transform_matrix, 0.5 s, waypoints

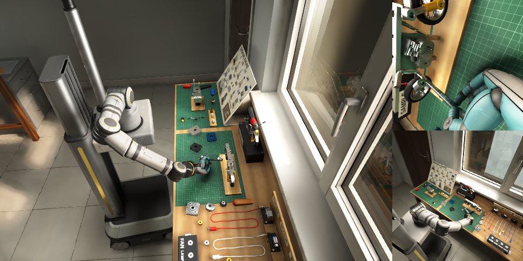R 412 -259 62, 64 77 2, 26 -19 -95, 0, tips 15 29 90, 16 45 92, 5 38 53. Base. Camera 249 -1055 998, 10 72 -68, 98 -18 -5
matrix: 0.720 0.263 0.642 0.412 -0.613 -0.193 0.766 -0.259 0.326 -0.945 0.023 0.062; gripper: 0.000; thumb: 0.015 0.029 0.090; index: 0.016 0.045 0.092; middle: 0.005 0.038 0.053
base: 0.000 0.000 0.000

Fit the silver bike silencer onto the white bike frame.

matrix: 0.159 -0.105 0.982 0.443 -0.987 -0.035 0.156 -0.266 0.018 -0.994 -0.109 0.045; thumb: 0.015 0.034 0.088; index: 0.016 0.040 0.089
